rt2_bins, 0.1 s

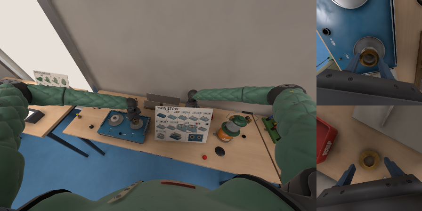R 746 -357 40, -12 -7 -99, -51 86 0, 84. L 636 149 113, 1 -1 -100, 72 -70 1, 52. Base. Head -4 49. Camera 144 -7 858, 65 -4 -76, -7 -100 0

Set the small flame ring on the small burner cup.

0 128 128 128 128 128 128 60 128 127 127 128 128 128 156 128 128 128 128 128
